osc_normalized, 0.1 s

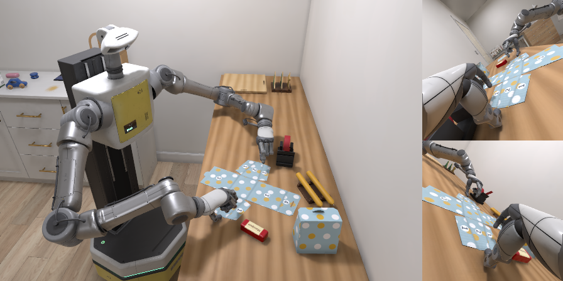R 650 -157 846, 24 44 -87, 41 77 50, 37, tips 13 15 127, 16 89 129, 7 47 80, -11 44 71. L 653 165 847, 23 -44 -87, -40 77 -50, 38, tips 13 -14 127, 16 -88 129, 7 -47 80, -11 -44 72. Base. Camera 994 -846 1643, -42 72 -55, 87 50 -1

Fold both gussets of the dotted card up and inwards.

[0.001, 0.014, 0.000, 0.000, 0.000, 0.000, 0.26, -0.002, -0.003, 0.006, 0.000, 0.000, 0.000, 0.000, 0.000, 0.000, 0.000, 0.000, 0.000, 0.000, -0.017, 0.002, 0.000, 0.000, 0.000, 0.26, 0.000, 0.000, 0.000, 0.000, 0.000, 0.000, 0.000, 0.000, 0.000, 0.000, 0.000, 0.000, 0.000, 0.000, 0.000]
